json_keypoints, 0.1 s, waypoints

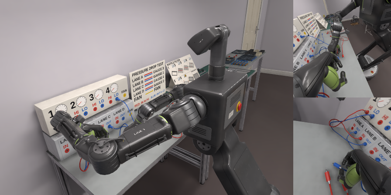R 397 194 35, -11 12 -99, 73 68 0, 4, tips 18 33 106, 18 61 108, 6 43 74, -10 40 67, -21 39 60. L 358 390 174, -45 -8 -89, -17 98 0, 5, tips 18 -33 106, 18 -62 108, 6 -44 74, -10 -40 66, -22 -39 59. Base. Camera -299 785 738, 62 -66 -42, -75 -66 -6
{"right": {"points": [410.1, 180.3, 153.6, 388.3, 186.1, 35.1, 405.9, 202.7, 35.1], "thumb": [17.6, 33.1, 106.1], "index": [18.2, 61.4, 108.0], "middle": [6.5, 43.3, 74.2], "ring": [-10.1, 40.3, 66.5], "little": [-21.5, 38.7, 60.0]}, "left": {"points": [412.1, 399.1, 281.1, 356.3, 402.0, 174.2, 360.6, 377.6, 174.2], "thumb": [17.8, -32.9, 106.4], "index": [17.9, -61.6, 107.8], "middle": [6.4, -43.7, 74.4], "ring": [-9.8, -40.4, 65.6], "little": [-21.7, -39.0, 59.3]}, "base": [0.0, 0.0, 0.000]}

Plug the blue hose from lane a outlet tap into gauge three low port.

{"right": {"points": [401.8, 182.8, 155.3, 385.3, 186.9, 35.8, 406.0, 199.4, 35.9], "thumb": [17.7, 33.2, 106.6], "index": [18.3, 61.3, 108.1], "middle": [6.4, 43.0, 73.7], "ring": [-10.2, 40.7, 66.1], "little": [-21.3, 38.6, 60.0]}, "left": {"points": [411.9, 399.2, 281.1, 356.1, 402.4, 174.2, 360.5, 377.3, 174.2], "thumb": [17.5, -32.3, 106.5], "index": [17.6, -61.7, 107.8], "middle": [6.5, -44.0, 74.7], "ring": [-9.9, -40.8, 65.5], "little": [-21.4, -39.0, 58.7]}, "base": [0.0, 0.0, -0.001]}
